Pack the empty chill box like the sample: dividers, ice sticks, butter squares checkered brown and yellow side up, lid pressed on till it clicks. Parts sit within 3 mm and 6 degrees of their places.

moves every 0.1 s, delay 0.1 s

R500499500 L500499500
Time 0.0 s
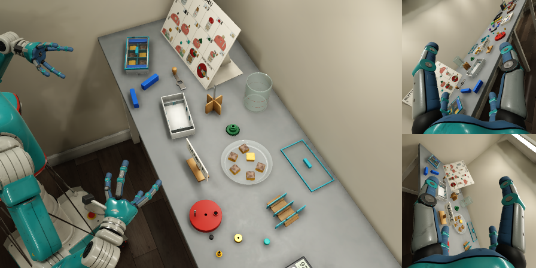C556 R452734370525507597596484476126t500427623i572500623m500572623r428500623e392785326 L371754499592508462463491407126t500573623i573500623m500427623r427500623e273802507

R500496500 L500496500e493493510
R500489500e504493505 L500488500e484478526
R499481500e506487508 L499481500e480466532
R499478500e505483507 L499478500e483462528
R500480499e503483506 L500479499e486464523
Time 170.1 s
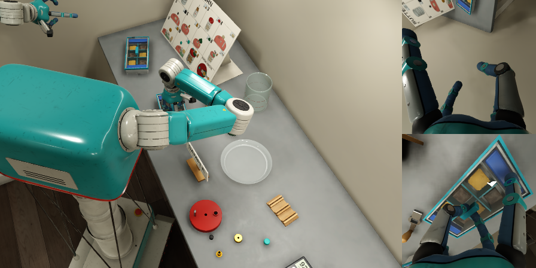C556 R471805485499600500403499474006t500493622i580500620m500512623r415500618e526752436 L363736546532557575488581443044t500528623i596500608m500472623r407500611e276693491

hold
hold
hold
hold
R499500499
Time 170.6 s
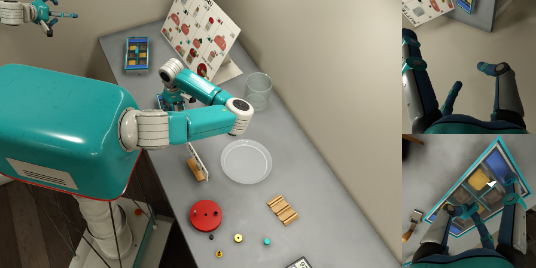C556 R471805485499600500403499474006t500493622i580500620m500512623r415500618e526752436 L363736546532557575488581443044t500528623i596500608m500472623r407500611e276693491

R499502499
R500503499
R500501500
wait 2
R500501499t500513493i499500500m500482490
Rt500504498m500494497
Rt500499500i501500500m500501500
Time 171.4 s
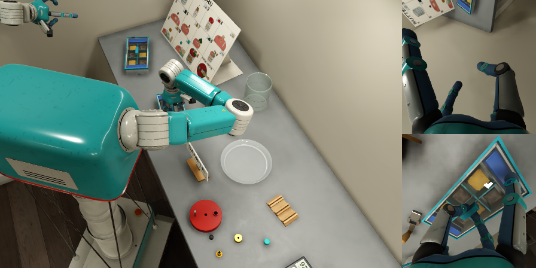C556 R471807485499600500403499474006t500493622i579500620m500512623r415500618e526752436 L362736546532557575488581443044t500528623i596500608m500472623r407500611e276693491

Rt500498500i501500500m500502500
Rt500497500m500503500
R500500499t500496500m500504500
Rt500487500i507500496m500510500r494500496
Rt500485500i508500495m500511500r492500494
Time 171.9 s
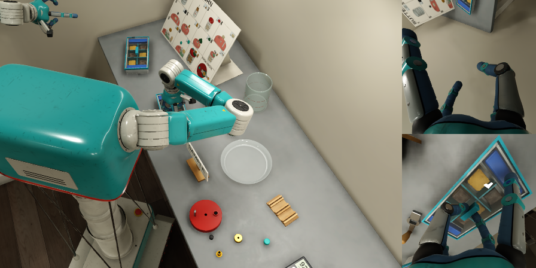C556 R471807485499600500403499474013t500489622i580500620m500516622r415500618e526752436 L362736546532557575488581443044t500528623i596500608m500472623r407500611e276693491

Rt500485501i512500491m500511501r492500494
Rt500489501i509500493m500508501r493500494
Rt500496501i509500493m500502501r495500495
Rt500504499i505500496m500493498r497500497
Rt500513496i498500502m500482493r501500500
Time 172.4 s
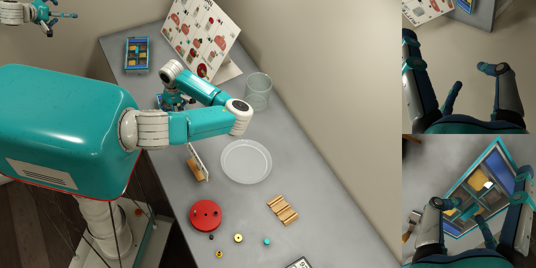C556 R471807485499600500403499474038t500474622i594500611m500526623r407500611e526752436 L362736546532557575488581443044t500528623i596500608m500472623r407500611e276693491

Rt500518492i495500504m500476488r503500502
Rt500514494m500481491r504500503
Rt500508497i494500504r503500502
R500497500t500488506i506500495m500514507r491500493
R500490500t500486507m500517508
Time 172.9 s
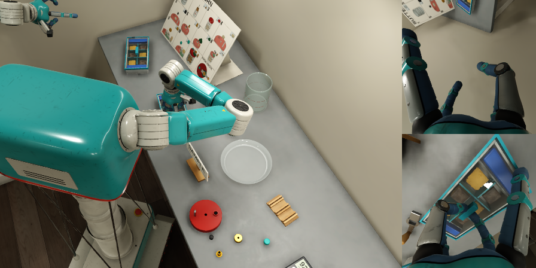C556 R471807485499600500403499474008t500488618i588500615m500510617r415500617e526753436 L362736546532557575488581443044t500528623i596500608m500472623r407500611e276693491

R500480499t500485507m500519508
R500469499501500500500t500497501m500507502
R500461499502500499500t500502499m500499499
R499457498502499499500m500496498
R499456499502500500500m500497499
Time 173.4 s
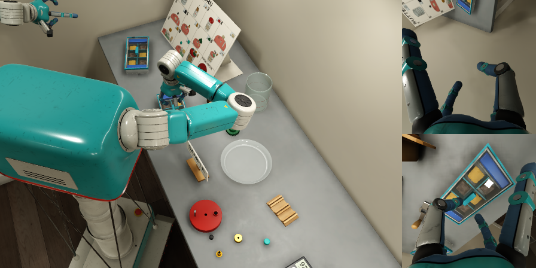C556 R471792485499600502403500474034t500477624i596500609m500524624r405500610e527747438 L362736546532557575488581443044t500528623i596500608m500472623r407500611e276693491

R500457499502500500500e505473508
R500459499502500499500e506466508
R499466499502500499500m500499500e505470506
R499476499502500500500e502483503
R500487499501500500500
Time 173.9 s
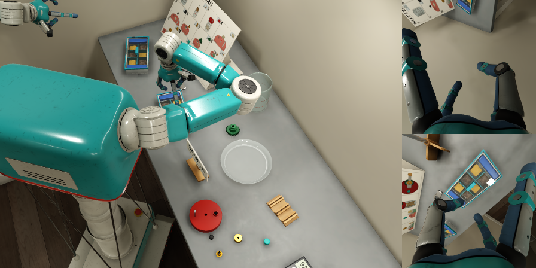C556 R471772485501600506403502474031t500478623i596500609m500522623r405500610e530732442 L362736546532557575488581443044t500528623i596500608m500472623r407500611e276693491

hold
R500499499
hold
hold
hold
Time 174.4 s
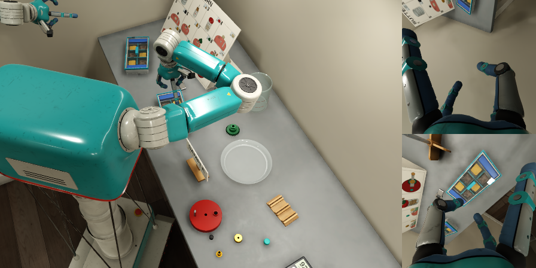C556 R471770485501600507403502474031t500478623i596500609m500522623r405500610e530731442 L362736546532557575488581443044t500528623i596500608m500472623r407500611e276693491

hold
hold
hold
hold
hold
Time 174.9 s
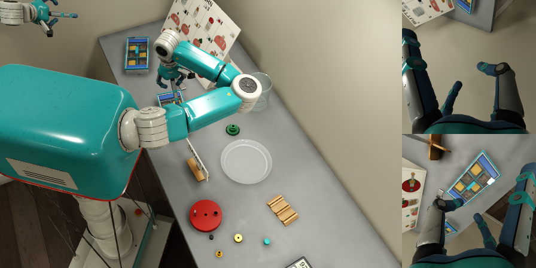C556 R471770485501600507403502474031t500478623i596500609m500522623r405500610e530731442 L362736546532557575488581443044t500528623i596500608m500472623r407500611e276693491

done
